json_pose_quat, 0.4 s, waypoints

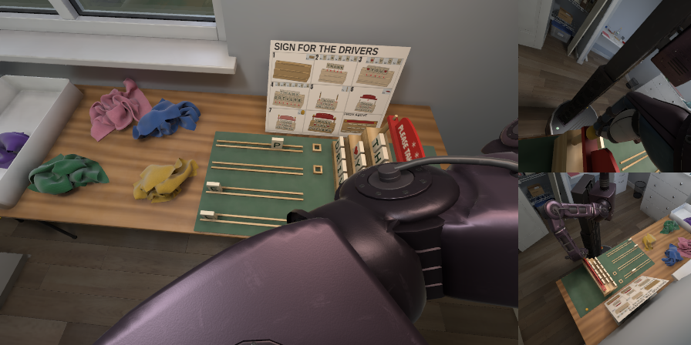R -2 -396 224, 0 -1 -100, -23 97 -1, 0, tips 12 36 104, 21 40 105, 6 43 105, -8 35 52, -18 34 47. Base. Head -32 64. Camera 101 -36 655, 37 -23 -90, -53 -85 0
{"arm": {"position": [-0.002, -0.396, 0.224], "rotation": [0.000, 0.117, -0.993, 0.004], "gripper": 0.000, "thumb": [0.012, 0.036, 0.104], "index": [0.021, 0.040, 0.105], "middle": [0.006, 0.043, 0.105], "ring": [-0.008, 0.035, 0.052], "little": [-0.018, 0.034, 0.047]}, "base": [0.000, 0.000, 0.000], "head": [-0.559, 1.116]}

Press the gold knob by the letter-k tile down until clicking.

{"arm": {"position": [-0.002, -0.395, 0.227], "rotation": [-0.001, 0.117, -0.993, 0.002], "thumb": [0.013, 0.047, 0.101], "index": [0.019, 0.037, 0.104], "middle": [0.005, 0.040, 0.104], "ring": [-0.008, 0.035, 0.051], "little": [-0.018, 0.034, 0.046]}}
